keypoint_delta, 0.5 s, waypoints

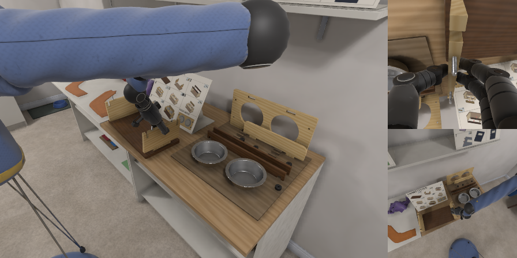R -143 550 824, 23 86 45, -63 -22 74, 8, tips 0 -16 175, 15 14 177, -15 14 177. Base. Camera 685, 0 56 83, 100 0 0

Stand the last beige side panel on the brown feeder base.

R474497530520500477530511466t500519491i500484494m500481492 B500500500
